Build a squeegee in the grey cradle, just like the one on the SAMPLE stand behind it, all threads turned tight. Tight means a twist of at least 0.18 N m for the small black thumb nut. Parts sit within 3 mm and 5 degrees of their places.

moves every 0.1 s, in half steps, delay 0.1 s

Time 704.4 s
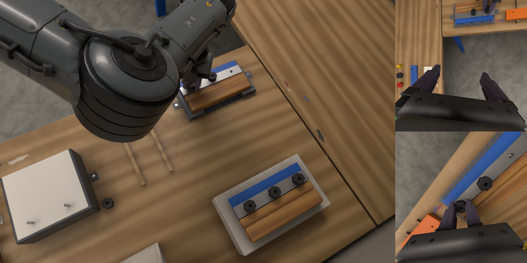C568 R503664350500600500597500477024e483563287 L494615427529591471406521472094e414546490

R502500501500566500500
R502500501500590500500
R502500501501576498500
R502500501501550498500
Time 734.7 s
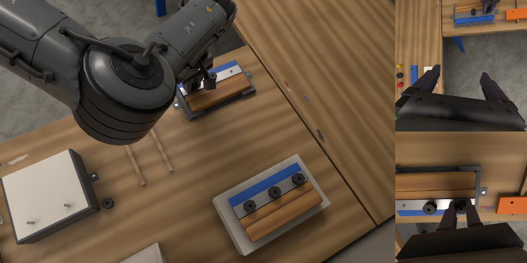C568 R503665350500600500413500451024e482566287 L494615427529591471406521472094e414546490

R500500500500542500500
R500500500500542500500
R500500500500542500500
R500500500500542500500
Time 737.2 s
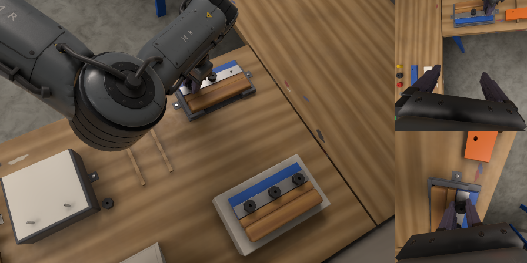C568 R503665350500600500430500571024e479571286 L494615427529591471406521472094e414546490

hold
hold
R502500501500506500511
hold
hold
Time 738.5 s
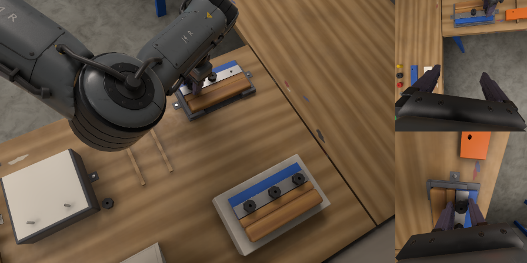C568 R503663350500600500432500573035e479570285 L494615427529591471406521472094e414547490

R478458460500462500500e497454453
R457474429500434500503
R444490411500420500500
R443498409500416500500
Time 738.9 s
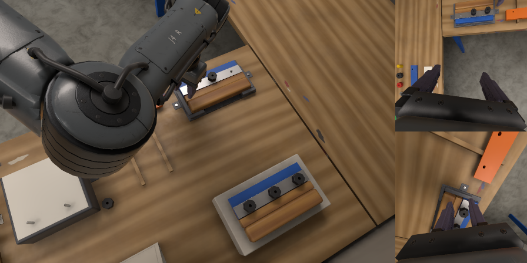C568 R495657337501600500407500538035e475560272 L494615427529591471406521472094e414547490

R443500409499414502500
R444500407499414502500
R444500407500414500500
R443500409500414500500
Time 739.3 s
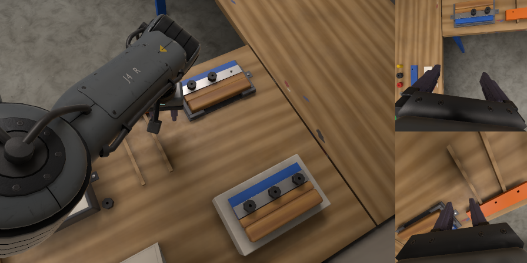C568 R483657316500600500403500474038e463549256 L494615427529591471406521472094e414547490

R443500409500414500500
R445500410500412500503
R446500408500412500500
R444500407502414501504
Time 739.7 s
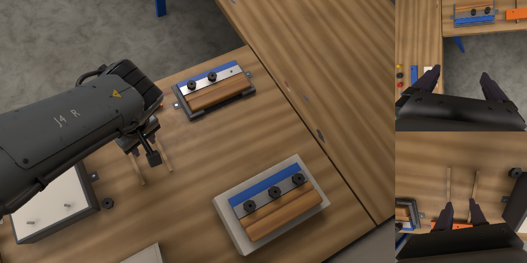C568 R470657296500600500440500420038e451535246 L494615427529591471406521472094e414547490

R443500409502414501500
R445500410500414500500e453438483
R445502410500414500500
R448506416500420500500
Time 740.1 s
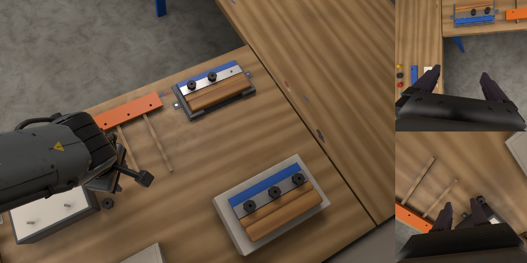C568 R456657273500600500508500400042e441521243 L494615427529591471406521472094e414546490

R463520441500444500500
R482534469500470500500
R494534490500486500500
R498524499
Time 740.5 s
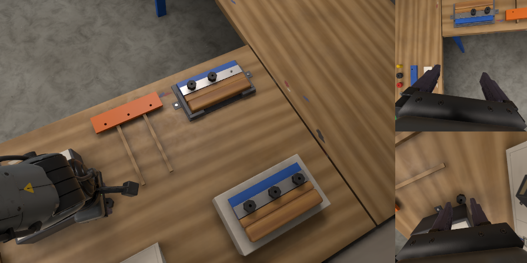C568 R452663267500600500529500404042e442522243 L494615427529591471406521472094e414546490

R500512500
hold
hold
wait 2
R500514500
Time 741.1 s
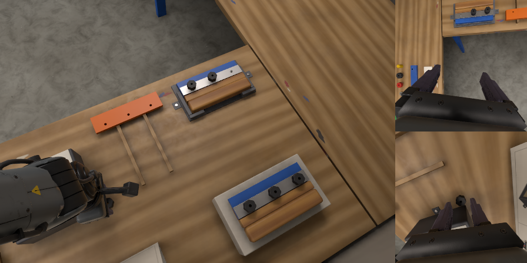C568 R452664267500600500529500404042e443523243 L494615427529591471406521472094e414546490

R500526500
R499530502500502500500
R500526500
R500520500
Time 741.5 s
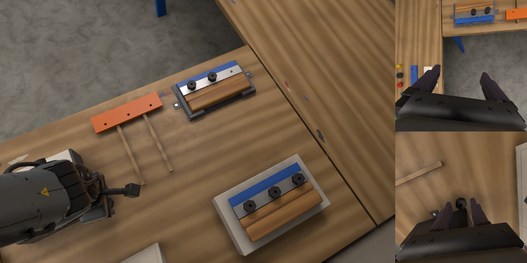C568 R452670267500600500529500404042e445529244 L494615427529591471406521472094e414546490

R500512500
R499506502
R500502500
hold
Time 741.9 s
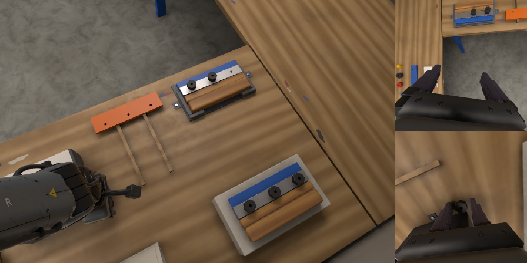C568 R452672267500600500529500404042e446530244 L494615427529591471406521472094e414546490

R500500500500500500460
R500500500500500500460
R500500500500500500460
hold
R500500500500500500460
hold
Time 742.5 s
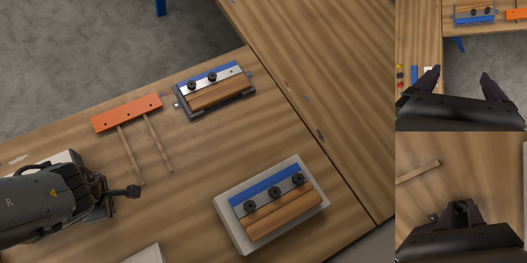C568 R452672267500600500529500404026e446530244 L494615427529591471406521472094e414546490

hold
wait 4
R500476500
R502448501
R506426505500496500500
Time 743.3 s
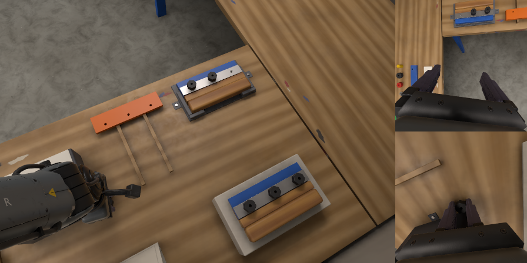C568 R452668268500600500529500404026e444525243 L494615427529591471406521472094e414546490

R513418518502492501500
R531442540502480501500
R551474559500468500500e506516501
R558494572500464500500e521544502
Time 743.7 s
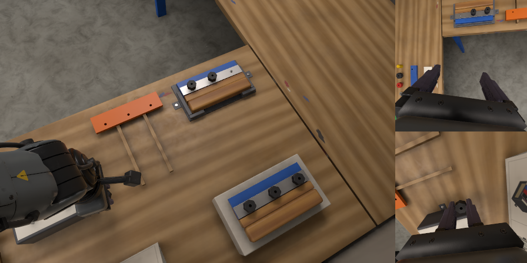C568 R457654273500600500539500408026e440518243 L494615427529591471406521472094e414547490

R558498572500464500500
R557500569500464500500
R557500569500464500500
R557500569500464500500
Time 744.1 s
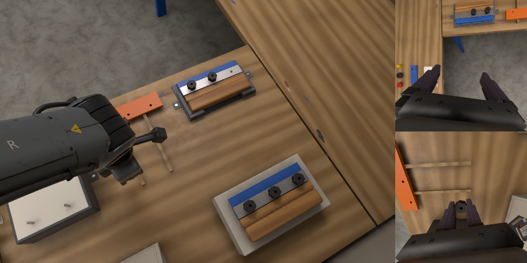C568 R470654289500600500563500422026e448530245 L494615427529591471406521472094e414547490

R559500570500464500500
R559500570498464499500
R557500569498464499500
R557500569500466500500
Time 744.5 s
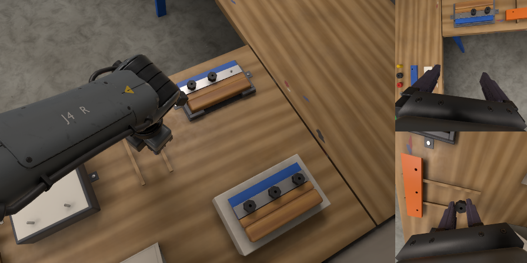C568 R485654306500600500584500446026e458543251 L494615427529591471406521472094e414547490

R557500569500466500500
R556500571501464498500
R556498571501464498500e548538556
R557498569500464500500
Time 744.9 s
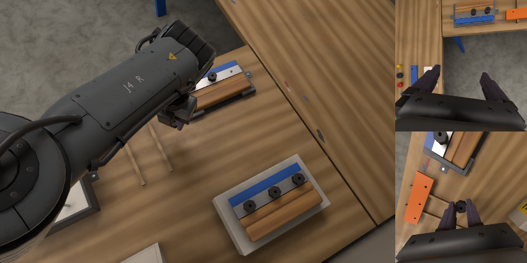C568 R497654322500600501596500471026e468553261 L494615427529591471406521472094e414546490

R560500568498464499500
R557502569498464499500
R556500571500464500500
R557498569500464500500e543510571
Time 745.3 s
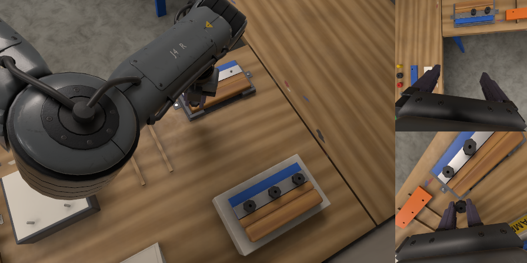C568 R508654335500600500600500495026e478560276 L494615427529591471406521472094e414546490

R557498569501464498500e544498573
R559498570501464498500e542490577
R557500569500464500500e537488581
R557500569500464500500e535484587
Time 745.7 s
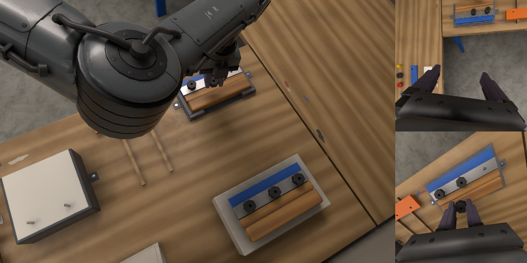C568 R523653352500600500597500526026e487559294 L494615427529591471406521472094e414546490

R555502568500466500500e529482589
R548510556501472498500
R534520539499480497500
R516526522498488499500
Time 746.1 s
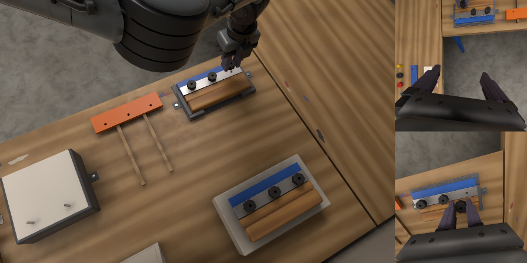C568 R532655364500600501589500545026e492558311 L494615427529591471406521472094e414547490

R505522507500496500500
R501514498
hold
hold
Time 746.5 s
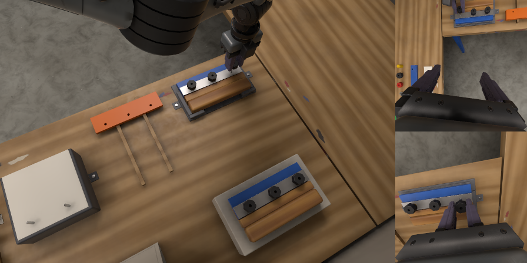C568 R534659365500600500588500548026e492559314 L494615427529591471406521472094e414547490

hold
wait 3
R499502502
R498506504
R498508504
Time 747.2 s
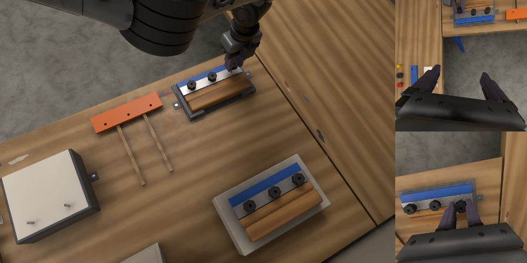C568 R533660366500600500588500548026e492559314 L494615427529591471406521472094e414547490

R499508502
R500510500
R500510500
R500510500
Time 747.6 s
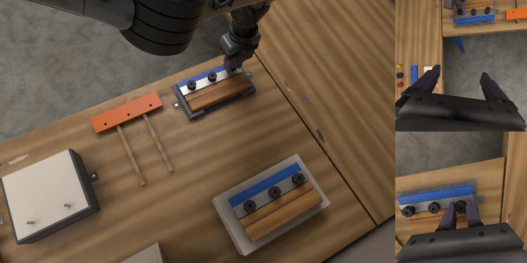C568 R533662366500600500588500548026e491560315 L494615427529591471406521472094e414547490

R502510501
R500510500
R500510500
R500508500
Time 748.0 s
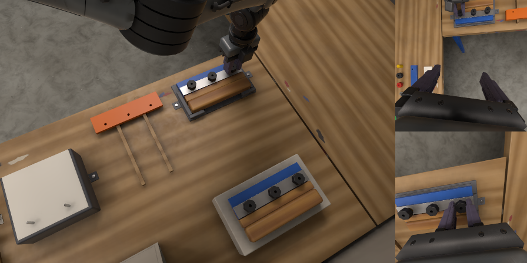C568 R534663366500600500588500548026e491561316 L494615427529591471406521472094e414546490

R500500500
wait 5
R500500500500526500500
R500500500500556500500
R500500500500582500500
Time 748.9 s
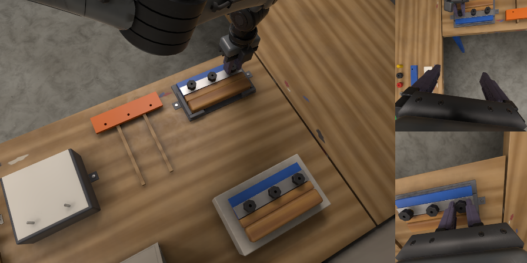C568 R534663366500600500594500535026e491562315 L494615427529591471406521472094e414547490

R500500500500598500500
R500500500500604500500
R500500500502606501500
R500500500502606501500
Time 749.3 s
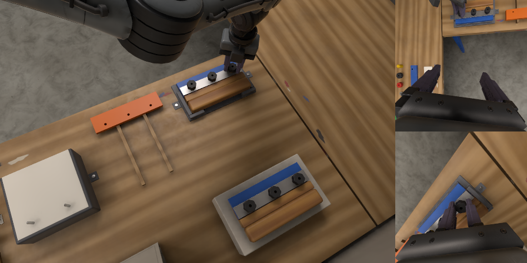C568 R534663366500600500593500463026e489566315 L494615427529591471406521472094e414547490

R500500500500606500500
R500500500500606500500
R498500499502606501500
R498500499502606501500
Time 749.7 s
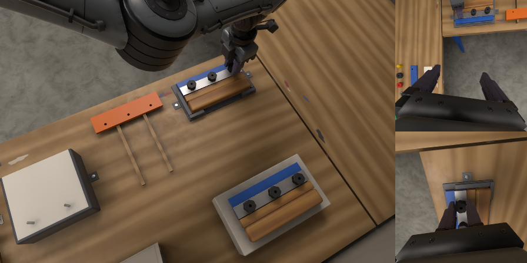C568 R534663366501600500537500407026e487570314 L494615427529591471406521472094e414547490

R500500500501606503500
R499500502501606503500
R499500502500606500500
R500500500500606500500
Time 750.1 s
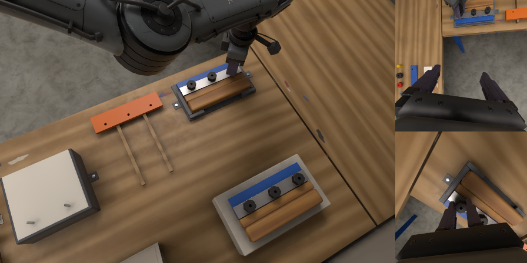C568 R533663366500600500458500409026e486574315 L494615427529591471406521472094e414547490

R500500500502606501500
R500500500502606501500
R500500500500606500500
R500500500500606500500
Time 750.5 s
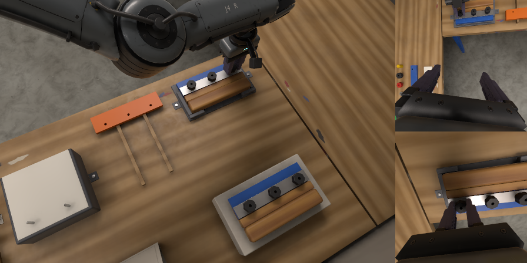C568 R533664366500600501405500468026e484577315 L494615427529591471406521472094e414547490

R500500500502606501500
R500500500502606501500
R500502500500606500500
R500502500500608500500
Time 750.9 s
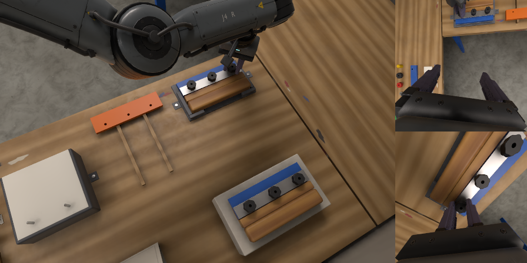C568 R533664366501600500417500555026e482581316 L494615427529591471406521472094e414547490

R500502500502608501500
R500502500502606501500
R499502502502606501500
R499502502501606503500
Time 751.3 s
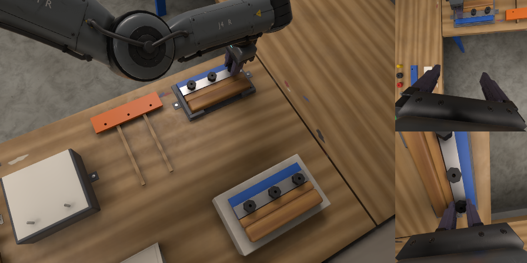C568 R533664366501600500473500596026e479584317 L494615427529591471406521472094e414547490

R500502500502602501510
R500502500500584500500
R500502500500560500500
R500502500502532501500
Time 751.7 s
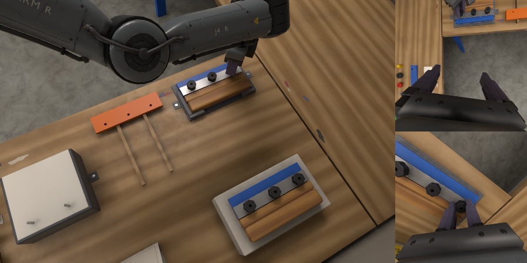C568 R533664366500600500545500589026e478586319 L494615427529591471406521472094e414547490

hold
hold
hold
hold
hold
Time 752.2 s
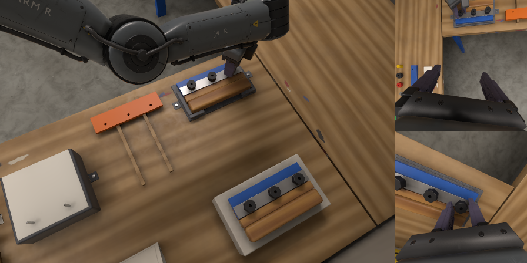C568 R533664366500600501549499587036e477587319 L494615427529591471406521472094e414547490

R500498500500474500500
R499498502500446500500
R502500501500422500500
R500502500500406500500
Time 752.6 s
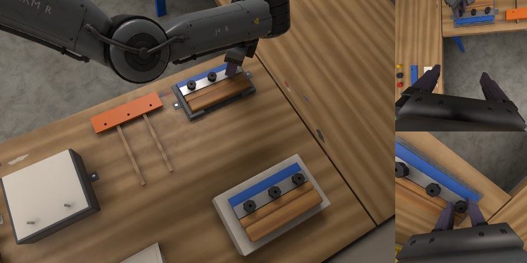C568 R533664366500600501514499599036e479585319 L494615427529591471406521472094e414547490

R500500500500400500500
R500498500501398498500
R500500500501396498500
R501500498498398499500
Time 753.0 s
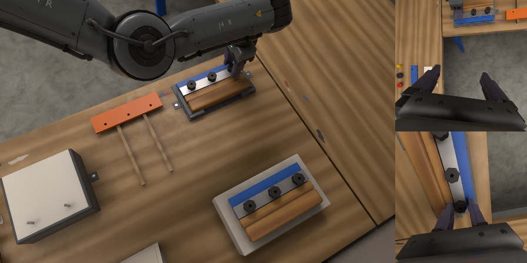C568 R533664366500600501433500574036e481582316 L494615427529591471406521472094e414547490

R502498501498398499500
R499500502500398500500
R500500500500398500500
R501500498500398500500
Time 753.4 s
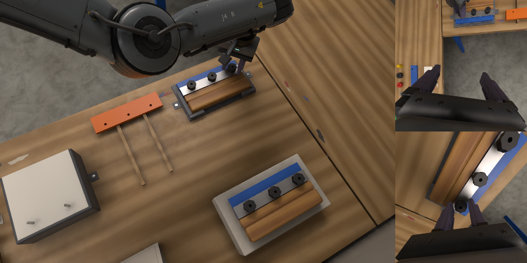C568 R533664366500600500401500516036e483579316 L494615427529591471406521472094e414547490

R500498500500398500500
R500500500500398500500
R500500500500398500500
R500500500498398499500
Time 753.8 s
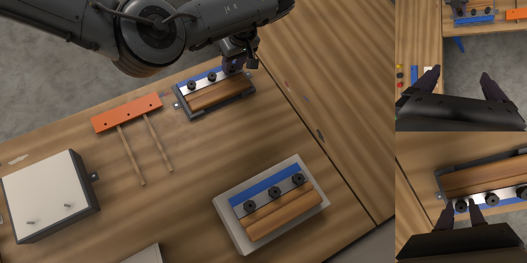C568 R533664366500600501419500441036e485576315 L494615427529591471406521472094e414547490

R500500500501396498500
R500500500500396500500
R500500500500398500500
R499500502500398500500
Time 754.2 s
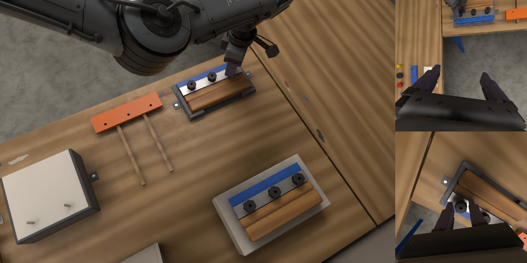C568 R533664366500600500484500401036e486572315 L494615427529591471406521472094e414547490

R500500500500398500500
R501500498500398500500
R501498498501398498500
R500500500501398498500
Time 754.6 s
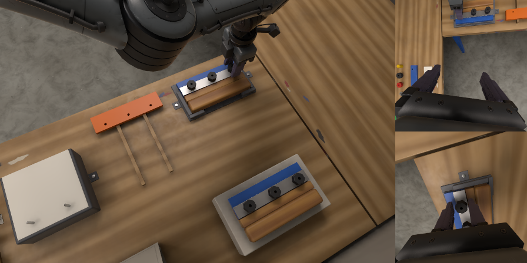C568 R534664366500600501559500419036e488569314 L494615427529591471406521472094e414547490

R500500500500398500500
R499500502500398500500
R501498503500398500500
R500500500498402499464
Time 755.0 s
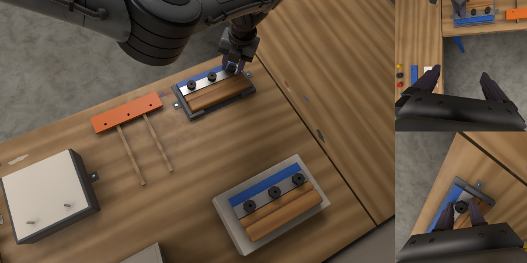C568 R533664366500600500599500484036e490565315 L494615427529591471406521472094e414547490

R500500500500420500500
R500500500500442500500
R501500498500468500500
R500500500
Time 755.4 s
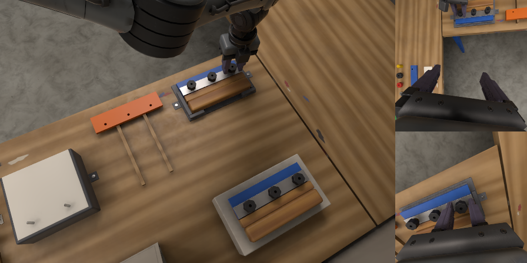C568 R533664366500600500596500529026e491562316 L494615427529591471406521472094e414547490

hold
hold
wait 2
R500500500500526500500
R500500500500556500500
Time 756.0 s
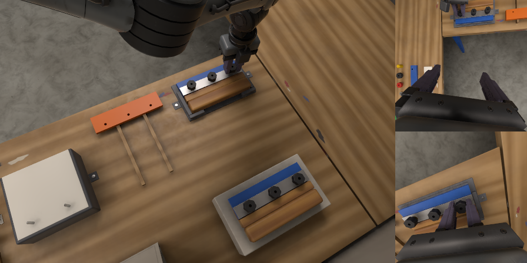C568 R533664366500600500598500522026e491563315 L494615427529591471406521472094e414547490

R500500500500580500500
R500500500500596500500
R500500500502602501500
R500500500502604501500
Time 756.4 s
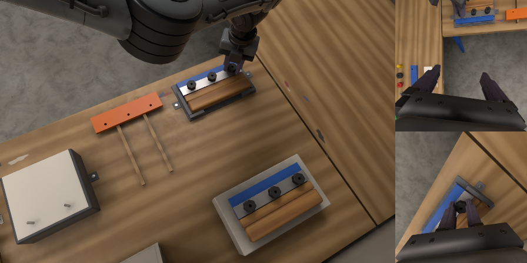C568 R534664366500600500589500455026e489566315 L494615427529591471406521472094e414547490

R500500500500604500500
R499500502500604500500
R499500502500604500500
R500500500502604501500
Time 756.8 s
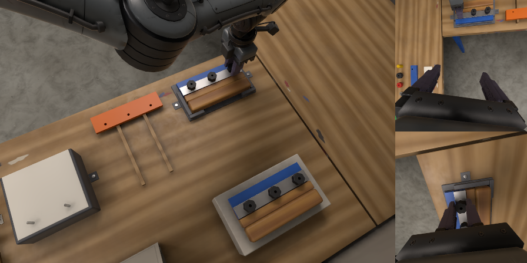C568 R534664366501600500530500405026e487570315 L494615427529591471406521472094e414547490

R500500500502604501500
R500500500500604500500
R500500500502604501500
R500500500502602501500
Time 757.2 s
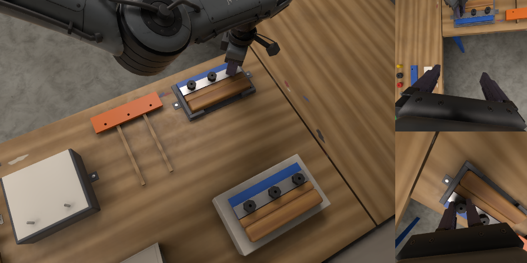C568 R534664366501600500453501412026e486574315 L494615427529591471406521472094e414547490

R500500500500602500500
R499500502500604500500
R499500502502604501500
R500500500502604501500
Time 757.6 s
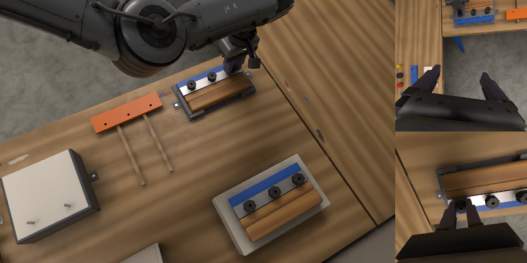C568 R533664366500600500404501471026e484577315 L494615427529591471406521472094e414547490

R500500500502604501500
R500500500500604500500
R500500500500604500500
R500500500500604500500
